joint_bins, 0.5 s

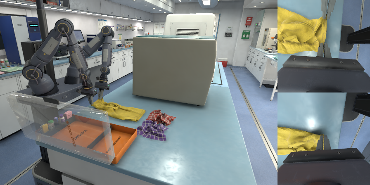R joints -41 52 -12 123 10 10 114, 313 17 64, 0 19 -98, -100 1 0, 3. L joints 16 41 8 133 7 8 -107, 314 123 63, 0 -44 -90, -100 1 0, 2. Torso joints 596. Base. Camera 1073 -946 579, -35 87 -34, 93 38 2

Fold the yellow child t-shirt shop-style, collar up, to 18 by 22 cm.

134 146 135 132 131 105 126 13 140 149 129 132 121 104 122 0 128 128 128 128
